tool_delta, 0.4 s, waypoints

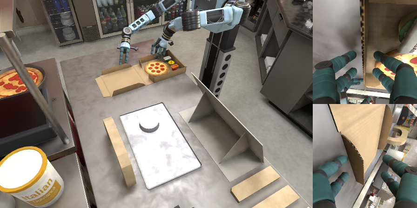R -217 759 1089, -5 45 -89, 23 -86 -45, 63, tips 19 -40 131, 19 40 131, -19 40 131, -19 -40 131. L -3 773 1191, -48 86 -15, 46 10 -88, 30, tips 18 23 131, 19 -23 131, -19 -23 131, -19 23 131. Base. Camera 811, 0 73 68, 100 0 0

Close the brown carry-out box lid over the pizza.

R500500500500500500501t500500500m500500500r500500500 L499500501t501501500i500500500m500501500r500499500 B500500500
